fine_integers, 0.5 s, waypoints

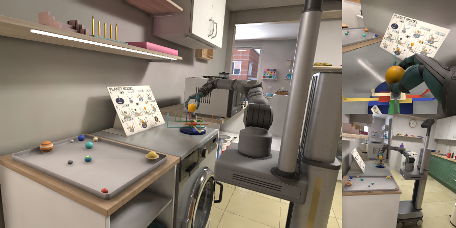R 465 -269 159, -11 52 -85, 98 22 0, 47, tips 13 9 105, 18 68 105, 4 68 106. Base. Camera -15 919 348, 46 -87 -18, -88 -47 5
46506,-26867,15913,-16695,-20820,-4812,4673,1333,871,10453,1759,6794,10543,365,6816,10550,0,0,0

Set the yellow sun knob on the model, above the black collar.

45661,-28447,15881,-16110,-21161,-4546,3220,1233,2071,10353,1719,6085,10490,334,6371,10400,-1,-1,-1
